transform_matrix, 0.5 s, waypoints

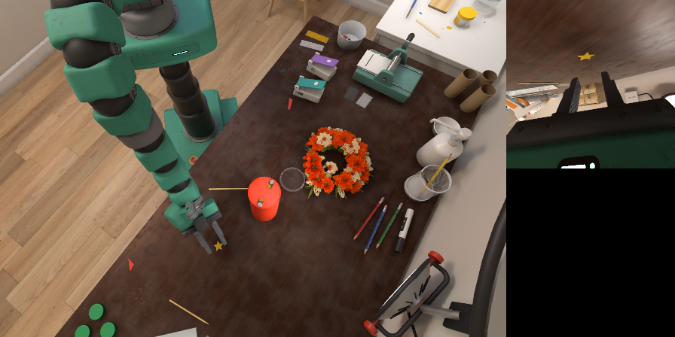R 719 82 46, 75 26 -61, -33 94 0, 36. Camera 815 201 832, -36 3 -93, 18 98 -4
matrix: -0.574 -0.333 0.748 0.719 -0.201 0.943 0.265 0.082 -0.794 0.002 -0.608 0.046; gripper: 0.036

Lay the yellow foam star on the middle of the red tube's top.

matrix: -0.580 -0.320 0.749 0.717 -0.195 0.947 0.254 0.084 -0.791 0.001 -0.612 0.014
